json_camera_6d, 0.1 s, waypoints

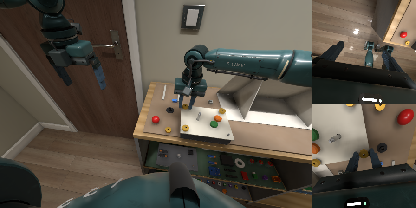R 126 6 519, 0 73 69, -99 -10 11, 32. L -226 -67 385, 0 72 69, 99 11 -12, 110. Base. Camera 436, 0 -72 -69
{"right": {"position": [0.126, 0.006, 0.519], "rotation": [-0.151, 0.680, -0.717, -0.989, -0.103, 0.110], "gripper": 0.032}, "left": {"position": [-0.226, -0.067, 0.385], "rotation": [0.161, -0.685, 0.710, 0.987, 0.112, -0.116], "gripper": 0.110}, "base": [0.000, 0.000, 0.000]}

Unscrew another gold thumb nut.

{"right": {"position": [0.126, 0.006, 0.519], "rotation": [-0.731, 0.470, -0.495, -0.682, -0.507, 0.527], "gripper": 0.032}, "left": {"position": [-0.226, -0.067, 0.385], "rotation": [0.161, -0.685, 0.711, 0.987, 0.112, -0.116], "gripper": 0.110}, "base": [0.000, 0.000, 0.000]}
